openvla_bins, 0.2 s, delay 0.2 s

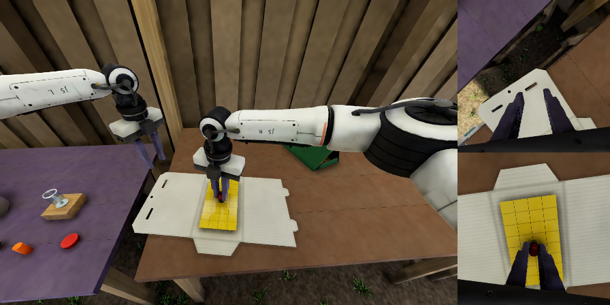R -26 137 495, 0 77 64, 94 23 -27, 17. L -250 27 522, 1 76 64, 50 -56 66, 38. Base. Head 9 40. Camera 470, 0 -77 -64

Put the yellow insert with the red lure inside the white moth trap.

128 129 128 128 128 128 72 128 128 128 128 128 128 76 128 128 128 128 128
